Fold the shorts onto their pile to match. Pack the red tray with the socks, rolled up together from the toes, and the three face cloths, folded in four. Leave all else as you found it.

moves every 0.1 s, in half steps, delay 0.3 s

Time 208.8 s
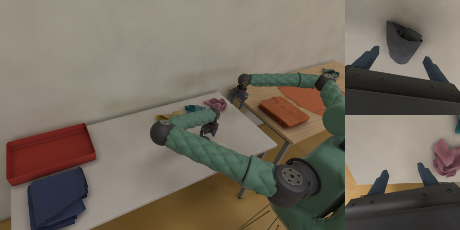C540 R641744578499600499437500578070e765670556 L586776520500600500585500553106e509679429

hold
hold
L500516498500500500497
L500534500
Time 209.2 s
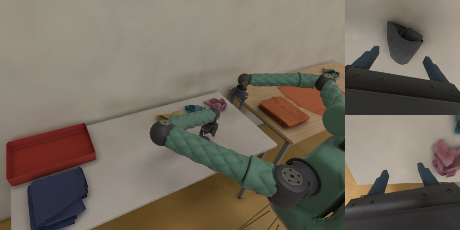C540 R641744578499600500437500577070e765670556 L586776520500600500585500553106e509679428

R500498498 L498544500e511526520
L498544502500502500500
L500544500
L500542498500502500495
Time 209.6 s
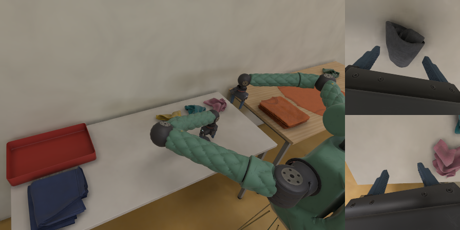C540 R641744578499600500437500578070e765670556 L586781520500600500585500553103e509682429

L498530500
L498518498
L500510498
L500508498
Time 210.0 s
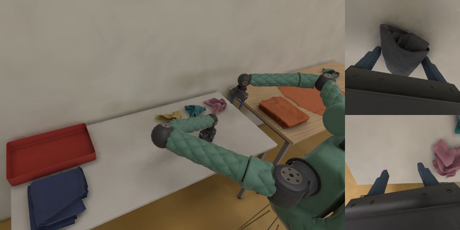C540 R641744578499600499437500577070e765670556 L586790521500600500585500552098e510686431

L500506498
L500500498500500500497
hold
L500496498500500500490
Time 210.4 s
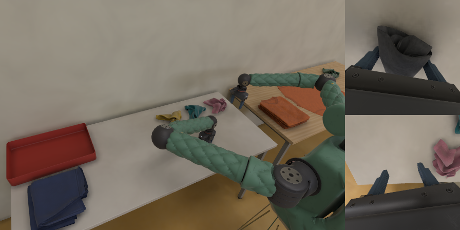C540 R641744578499600500437500577070e765670556 L585793521500600500585500552098e511688431

hold
L500498498
hold
L500498498502500500490
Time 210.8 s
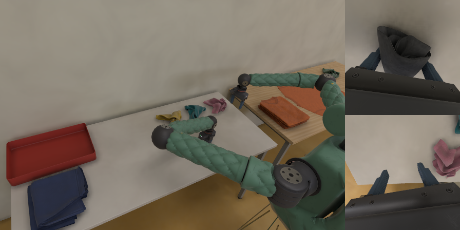C540 R641744578499600500437500577070e765670556 L585793521500600500585500552086e511689431

L500498498502500500490
L500498496500500500500
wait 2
L500496498500500500490
L500496498500500500490
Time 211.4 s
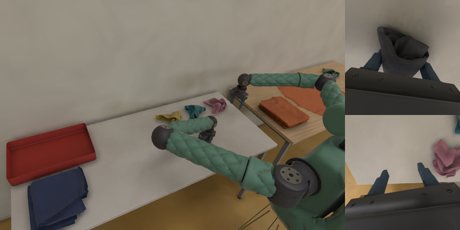C540 R641744578499600500437500577070e765670556 L585793521500600500585500552076e511689431

L500498498500500500490
L500498498500500500503
L500498498500500500492
L500496498500500500490
hold
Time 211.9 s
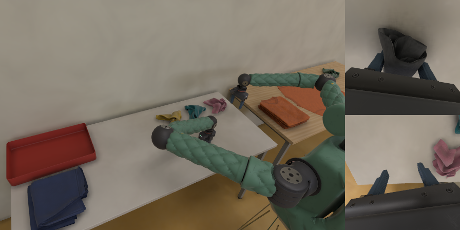C540 R641744578499600500437500577070e765670556 L585793521500600500585500552067e511689431

hold
L500498498500500500490
L500498498500500500490
L500498498502500500490
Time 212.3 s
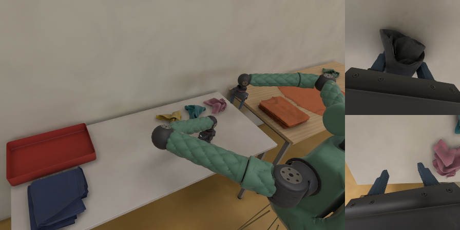C540 R641744578499600500437500577070e765670556 L585793521500600500586500552060e511689431

hold
L500498496500500500503
hold
L500498498500500500490
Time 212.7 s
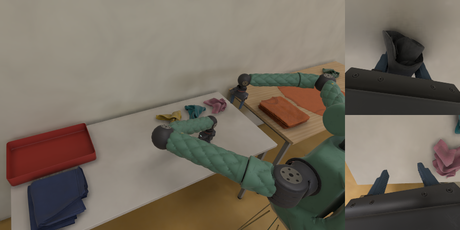C540 R641744578499600500437500577070e765670556 L585793521500600500586500552050e511689431

hold
hold
hold
hold
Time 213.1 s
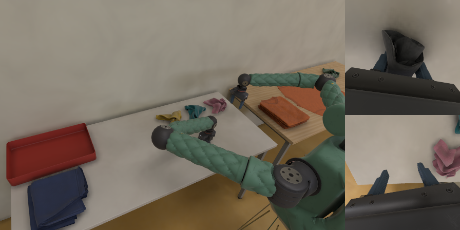C540 R641744578499600500437500577070e765670556 L585793521500600500586500552053e511689431

hold
L500498498500500500490
L500498498500500500490
hold
hold
